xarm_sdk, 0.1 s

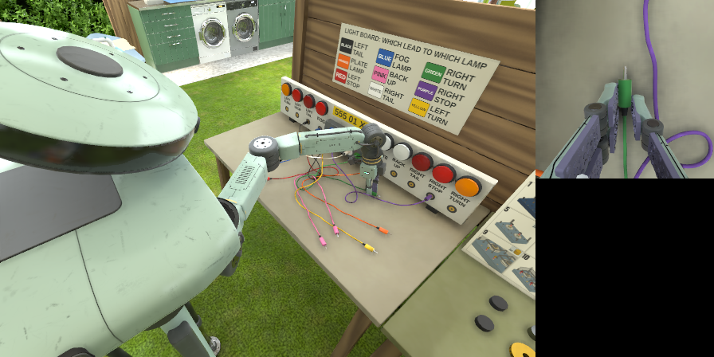R 870 -3 841, 15 -16 -98, -95 -31 -9, 13. Base. Camera 136 -345 1559, 43 60 -68, 81 -59 -1
arm.set_servo_cartesian([869.8, -3.1, 840.6, -174.7, -11.3, -72.9])
arm.set_gripper_position(91)
base.move(0.0, 0.0, 0.0)

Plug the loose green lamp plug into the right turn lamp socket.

arm.set_servo_cartesian([869.0, -3.7, 845.6, -174.8, -11.3, -72.8])
arm.set_gripper_position(0)
base.move(0.1, 0.1, 0.0)
